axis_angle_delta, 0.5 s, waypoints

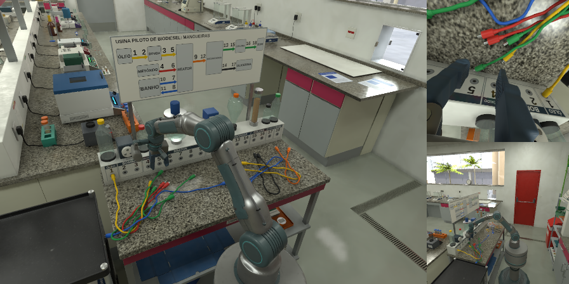R 633 281 108, 18 9 -98, -13 99 7, 54. Base. Camera -452 390 962, 78 -30 -55, -33 -94 4

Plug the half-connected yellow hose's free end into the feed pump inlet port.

position: 4.3 -2.8 -2.7; rotation: 0.78 -0.63 0.00 2.1
base: 0.0 0.0 0.0
